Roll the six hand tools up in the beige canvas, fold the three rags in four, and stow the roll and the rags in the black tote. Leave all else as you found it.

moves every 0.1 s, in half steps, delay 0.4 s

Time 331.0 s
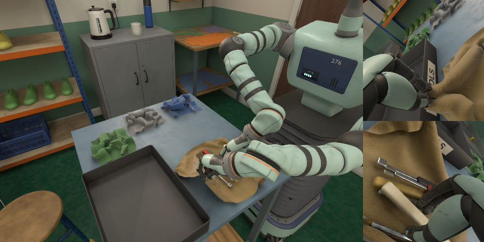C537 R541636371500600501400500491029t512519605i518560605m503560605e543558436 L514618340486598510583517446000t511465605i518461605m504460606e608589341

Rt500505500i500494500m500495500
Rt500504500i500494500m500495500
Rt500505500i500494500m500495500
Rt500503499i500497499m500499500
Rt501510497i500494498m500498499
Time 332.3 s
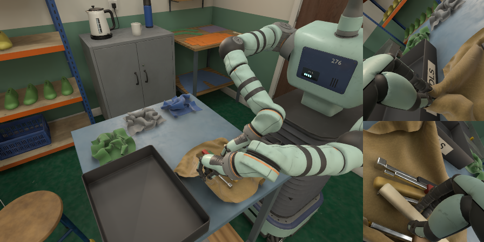C537 R541636371500600501400500491013t513526604i517551605m503552605e543558436 L514618340486598510583517446000t511465605i518460605m504460606e608589341

hold
hold
hold
R502490501
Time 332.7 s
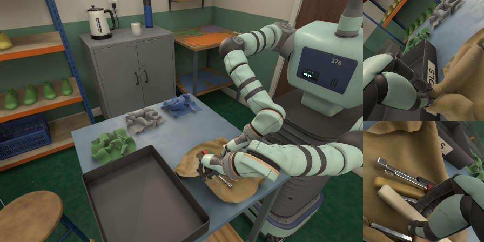C537 R541636371500600501400500491013t512525605i519550606m504552605e543558436 L514618340486598510583517446000t511465605i518461605m504460606e608589341

R502484501500496500500
R497484501500486500500
R494490499500478500500t503517494i498489496
R490494496499474502500
R490496496500472500500
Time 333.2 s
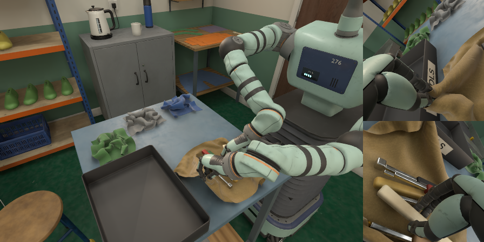C537 R541636371500600501400500491013t512525605i519550606m504552605e543557436 L514618340486598510583517446000t511465605i518460605m504460606e608589341

R490496496500470500500
R490496496498470499500
R490496496498470499500
R492496497500472500500
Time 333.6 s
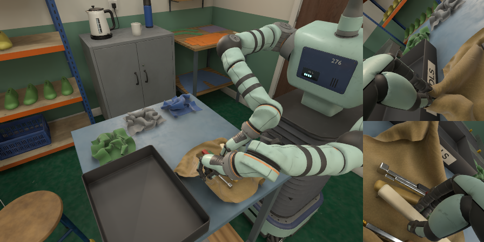C537 R539634370499600501403500476013t513526604i518551606m504552605e540557439 L514618340486598510583517446000t511465605i518460605m504460606e608589341

R494496499500478500500
R497496498499484502500
R497496501499492502500
hold
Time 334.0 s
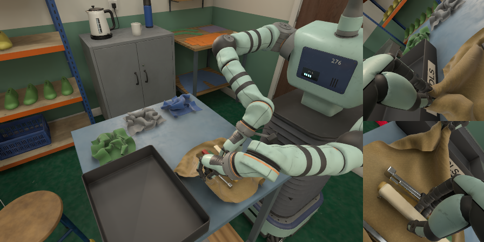C537 R537634369500600501411500454013t513526604i517551606m504552605e537558444 L514618340486598510583517446000t511465605i518461605m504460606e608589341

R502498501
hold
hold
R498498499
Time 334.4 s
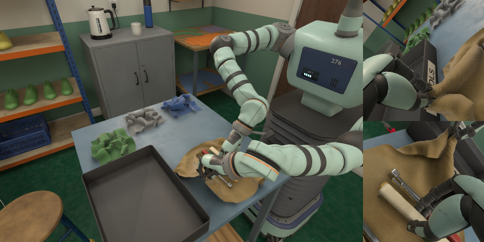C537 R536633368499600500417500444013t513526604i517551606m504552605e535559447 L514618340486598510583517446000t511465605i518461605m504460606e608589341

R497502498
R498504499
R500504500
R500504500
R502504501
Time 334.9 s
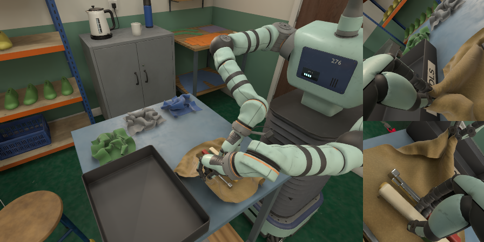C537 R535634368499600500417500444013t513526604i517551606m504552605e535559447 L514618340486598510583517446000t511466605i518461605m504460606e608589341

hold
hold
hold
R501502503t501511497i500493497m500498499
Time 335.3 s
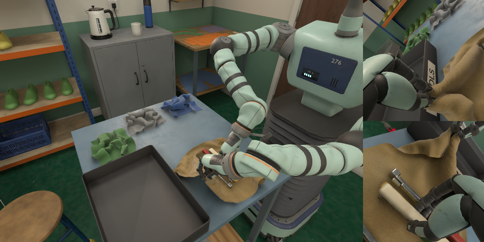C537 R535635367499600500417499444013t513526604i517551606m504551605e536561446 L514618340486598510583517446000t511466605i518461605m504460606e608589341

R502502504t500502500i500499500m500499500
Rt500499500i500501500m500501500
R505498503t500499500i500502500m500501500e502496497
Rt500499500i500503500m500502500
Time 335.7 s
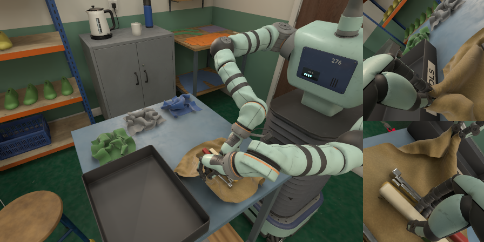C537 R535635367499600500417499444013t513526604i517551606m504551604e536561446 L514618340486598510583517446000t511466605i518461605m504460606e608589341

R503496502t500498500i500503500m500503500
R502488504i500503500
R502480504i500503500m500501500
R506474509500502500500t500500499
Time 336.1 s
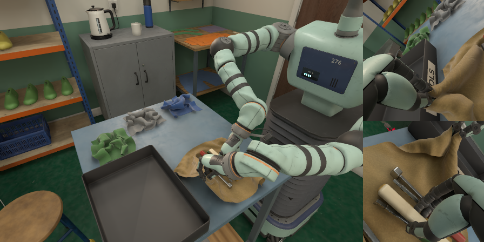C537 R536636367499600500417499444017t513523605i517552605m504553605e536560446 L514618340486598510583517446000t511465605i518461605m504460606e608589341

R512472515500506500500m500501500
R518476523500512500500t500501500
R523484531500516500500
R526490535500516500500
